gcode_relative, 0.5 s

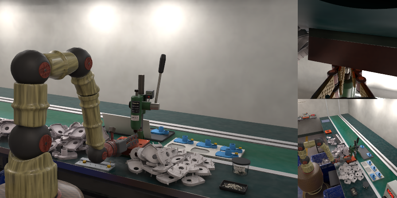R 685 -16 75, 100 -8 -3, 8 98 -17, 14. Base. Camera -725 -763 596, 89 42 -20, 43 -90 3

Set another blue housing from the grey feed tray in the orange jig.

G91 G1 X-5.5 Y0.7 Z2.0
